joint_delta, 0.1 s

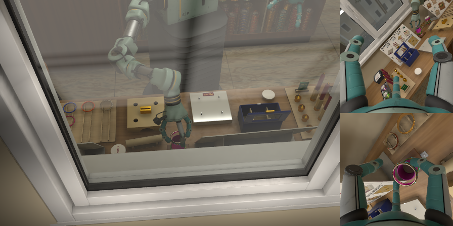R joints 83 42 -66 72 -147 99 3, 700 -357 141, 48 -6 -87, -87 10 -48, 68, tips 0 -41 146, 37 21 147, -37 21 146. L joints 14 70 20 126 131 -54 77, 434 275 350, 60 -79 -7, -79 -59 -15, 142, tips 0 82 147, 71 -41 147, -71 -41 147. Torso joints 254. Base. Camera 1416 -694 1294, -57 24 -78, 41 91 -2

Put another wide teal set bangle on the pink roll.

R495500501500499495502485t500499500i490499499m509499499 B500500500
